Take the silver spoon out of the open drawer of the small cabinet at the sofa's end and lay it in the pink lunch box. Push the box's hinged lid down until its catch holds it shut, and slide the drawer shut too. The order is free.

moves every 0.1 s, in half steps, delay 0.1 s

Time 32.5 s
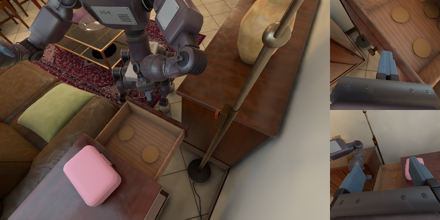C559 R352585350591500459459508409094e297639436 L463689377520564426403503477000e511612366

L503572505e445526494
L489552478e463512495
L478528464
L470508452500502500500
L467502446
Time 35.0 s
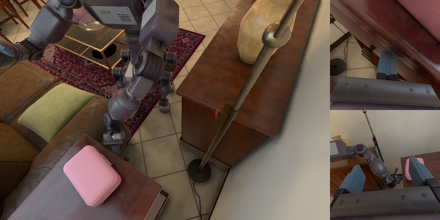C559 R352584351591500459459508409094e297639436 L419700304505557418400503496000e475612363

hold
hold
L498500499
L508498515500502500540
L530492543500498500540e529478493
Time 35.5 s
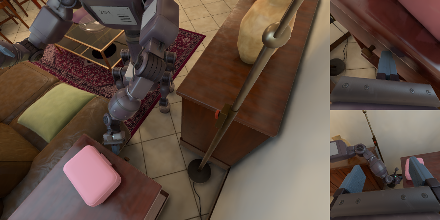C559 R352585350591500459459508409094e297639436 L420700305504557418400502496000e476612363

L548484568500496500540e543468492
L559470573500490500540e552462491
L565462572500484500540e553462492
L565452569497480500540e552460494
L565448569497480500540e548462496
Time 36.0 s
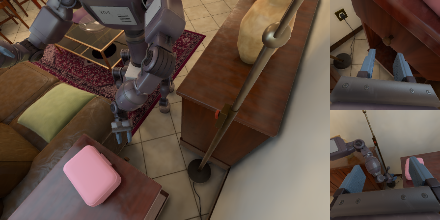C559 R352585350591500459459508409094e297639436 L433693321512556418401502487055e488603361

L563450568498480499539e545466499
L560454560498482499500e541470500
L547464550498484499500e532478503
L535474537498488499500
L517486520
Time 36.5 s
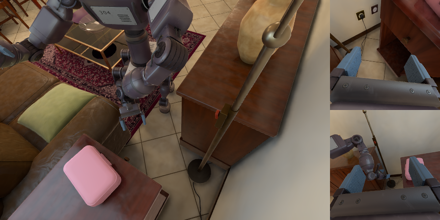C559 R352585350591500459459508409094e297639436 L446683334523555420403502474094e496597361

hold
hold
hold
hold
L500500500
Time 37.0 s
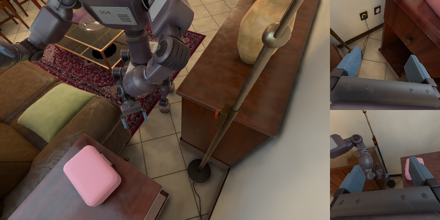C559 R352585350591500459459508409094e297639436 L447682336524555420404502473094e497596361

hold
L500498500
L500498500
hold
hold
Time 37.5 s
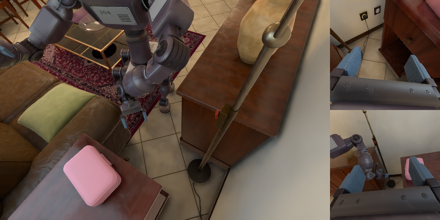C559 R352585350591500459459508409094e297639436 L447682336524555420404502473094e497596361

R500498500 L500500500
R500488503e497486503 L498488499499500502500e518506510
R501470506497500500500e498466509 L500470497497500500500e536510522
R502452510496500502500e501446514 L501452498e546504538
R504442508e507434516 L503444500497500500500e543494546
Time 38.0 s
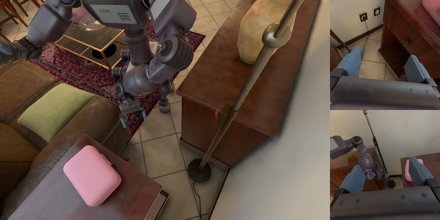C559 R352581351591499459459507409094e296636437 L447677335524554419404502472094e501597363

R499440504e510428513 L500440500e539488548
R500446500500500500500e510432513 L500446500e530484546
R500454500e513438513 L500452500500500500500e520480542
R500458500e514442514 L500456500e512476539
R498458499e515442513 L499458502e511476537
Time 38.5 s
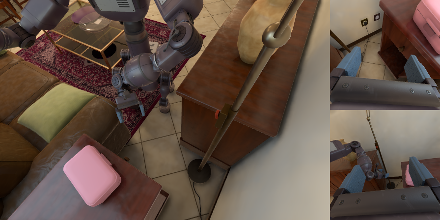C559 R352566352591499459460506409094e298619440 L447663335524553419404501472094e509593374

R500458497e514442511 L500460503e509476536
R500460497e514442511 L502460501e509476536
R498460499e514444511 L500460500e508476535
R498462499e514444511 L499462502e506476534
R500464497503500500500e512444510 L500464503503500500500e506478531
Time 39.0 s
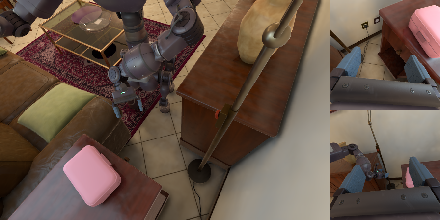C559 R352555352591499459460506409094e302604443 L447652335524553419404501472094e511587383

R499464494e511444509 L502464501e506480531
R499464494e509444508 L500462500e507480529
R498466496e509446508 L500466500e502478525
R500472497503500500500e509452508 L499472502e498474522
R498480496e508460509 L500480503503500500500e494474516
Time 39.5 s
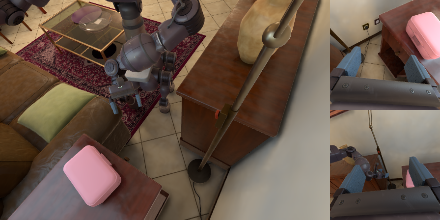C559 R352546351591500460460507409094e305588445 L447643336524554419404502472094e512580391

R500492497e505476507 L500492503e497484510
R500500497e499492504
L500504500
hold
hold
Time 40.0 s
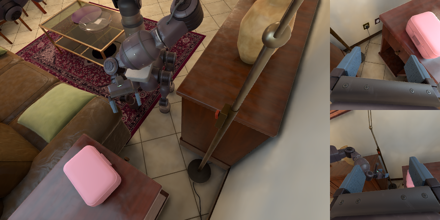C559 R352545350591500460460508409094e306585446 L447642336524555420404502472094e512579393

R500496503
L508496499
L526494500497498503500e522488502
L551488501496494505500e540476505
L579480505495490509500e559464507
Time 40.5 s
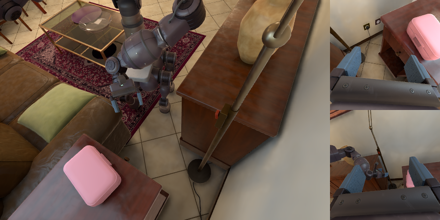C559 R352545350591500459460508409094e306585446 L452641336525554420404500471094e516576393

L598476504494486511500e572452513
L610474505493486512500e578446518
L613472505493486512500e574440520
L616474508493486512500e570436522
L615472505493484512500e562428523
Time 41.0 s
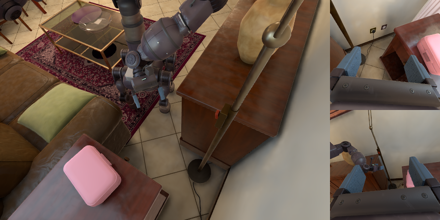C559 R352545350591500460460508409094e306585446 L478635338529552420409489460094e534563398

L614472504493486512500e553420523
L614472506494486511500e542412522
L614474506492484509500e523408516
L614476506492484509500e510404513
L613478508492482509500e495406509
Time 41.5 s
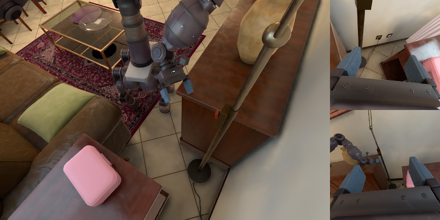C559 R352545350591500459460508409094e306585446 L507628339534549420416477450094e543541403

Re500502500 L618482512494480508500e495422509
Re498502499 L616482513492476506500e506444515
L618492517495474503500e530476527
L617490516494470501500e563506547
L619496523494466498500e578530557
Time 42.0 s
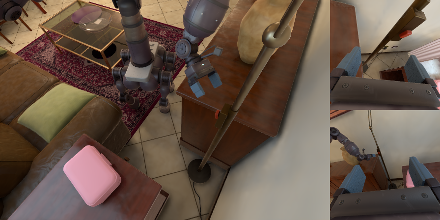C559 R352545350591500459460508409094e306585446 L536624342548547426429470436094e549530409

L618500527495464496500e575540557
Re502500501 L609502525498464493500e559540551
Re502498501 L599506528499462492500e543538539
L591512531502462491500e530538527
L579516530503462490500e515532513
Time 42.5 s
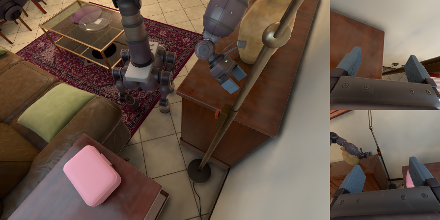C559 R352545351591500459460508409094e306585446 L563626349571542444452472417094e562539420

L572518529506462489500
L564520530509462489500
L561520533510462491500
L560522531510462491500
L560522531510460491500
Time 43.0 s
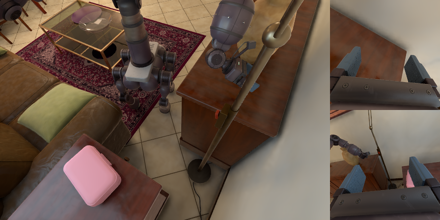C559 R352545350591500459460508409094e306585446 L580631357589539474480482404094e562546419

L557522532511462493500
L556520533512462495500
L557520532512462495500
L555520530512462495500
L554522532513462497500
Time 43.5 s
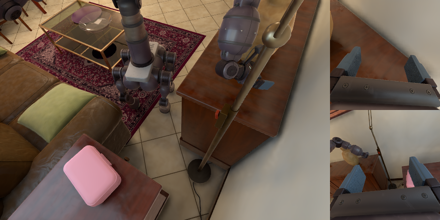C559 R352545350591500459460508409094e306585446 L595637365593534509512492401094e559554416

L553524533513462497500
L552532538511466499500
L546540541510472500500
L536546541507482501500
L526546537504490498500
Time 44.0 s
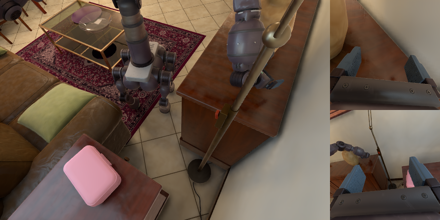C559 R352545350591500459460508409094e306585446 L607645374587532537538501408094e557566415

L519542534503496500500e496530502
L512534526
L505518512
L502506504
hold
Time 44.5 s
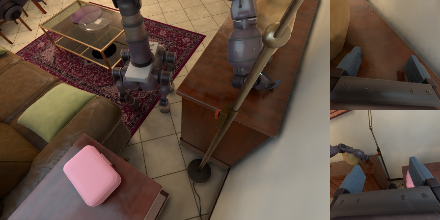C559 R352545350591500459460508409094e306585446 L609652379587531539540502408094e556571416

hold
hold
Le494496492
Le487492484
Le481488479
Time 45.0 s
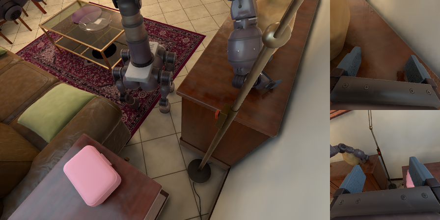C559 R352545350591500459460508409094e306585446 L610652380587531539540502408094e556570415

Le479490478
Le479492478
Le478492479
Le477492478
Le475492477
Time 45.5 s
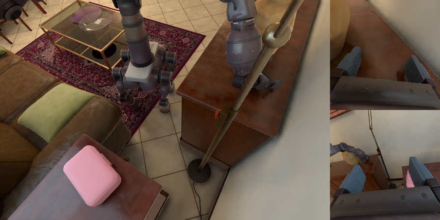C559 R352545350591500459460508409094e306585446 L609652379587531538540502408094e550567409

hold
Le488498490
hold
L500500500
hold
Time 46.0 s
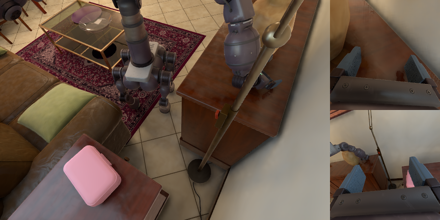C559 R352545350591500459460508409094e306585446 L609652379587531538540502408094e547567407

hold
L500500510
L497500519e514490509
L498500524e520486514
L498500524e521488515
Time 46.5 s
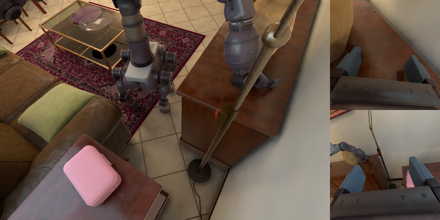C559 R352545350591500459460508409094e306585446 L609652382587531538540502408094e549565408

L498500524e518488513
L496498523e518488513
L496500523e518490513
L498500524e518490515
L498500524e518492515
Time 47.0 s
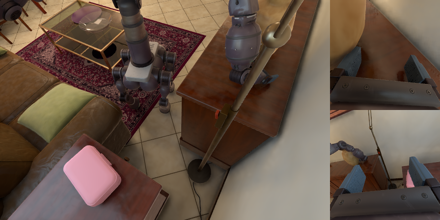C559 R352545350591500459460508409094e306585446 L608652387587531538540502408094e553563411

L498498524e517492514
Le511496509
hold
hold
L499500507
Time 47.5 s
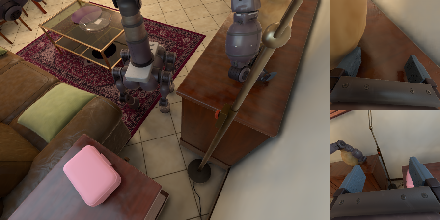C559 R352545350591500459460508409094e306585446 L608652391587531538540502408094e556561413

L497500516e513496513
L498500522e519496518
L499500523e519496518
L498500522e516496516
L499498520e516496516
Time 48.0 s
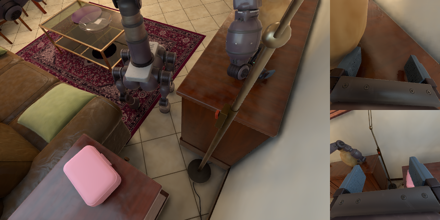C559 R352545350591500459460508409094e306585446 L607652395587531538540502408094e560560417

L498498522e516498516
L499498520e516498516
L498498512
hold
hold
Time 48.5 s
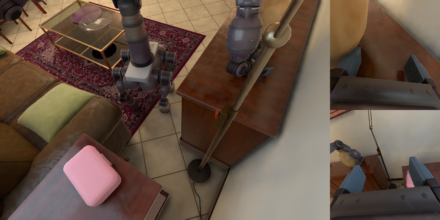C559 R352545350591500459460508409094e306585446 L607652399587531538540502408094e562560420

hold
L496500483e497510497
L489496463500500500500e495516496
L482492446e489512491
L476482441499504502500
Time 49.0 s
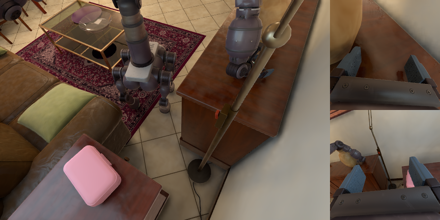C559 R352545350591500459460508409094e306585446 L605651393587531539540502408094e561562419

L461466437499510504500
L449446437498516506500
L443436437498518506500
L443436440498518506500
L453450450498514506500
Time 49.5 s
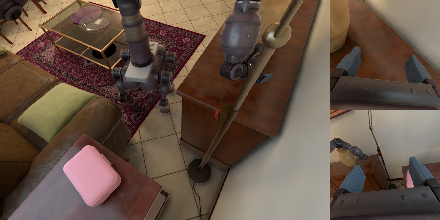C559 R352545350591500459460508409094e306585446 L593639377589536527528502404094e560552416

L467464465499510504500
L484482482
L495492493500502500500
L500500500
hold
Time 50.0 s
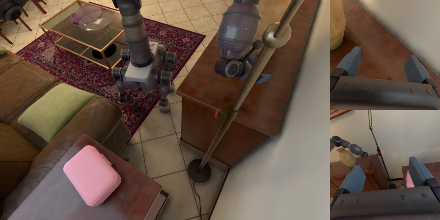C559 R352545350591500459460508409094e306585446 L589634372590538523524502403094e559549416

hold
hold
hold
hold
hold
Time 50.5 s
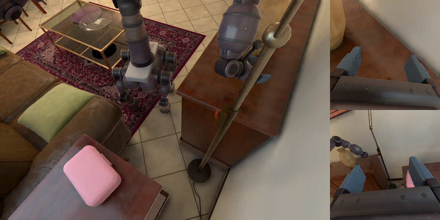C559 R352545350591500459460508409094e306585446 L589634372590538523524502403094e559549416

hold
hold
hold
hold
hold
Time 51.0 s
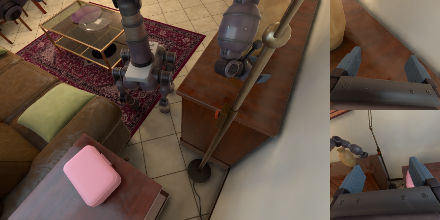C559 R352545350591500459460508409094e306585446 L589634372590538523524502403094e559549416

hold
hold
hold
hold
hold
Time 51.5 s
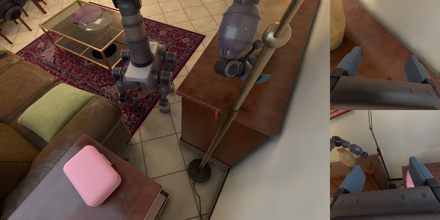C559 R352545350591500459460508409094e306585446 L589634372590538523524502403094e559549416

done
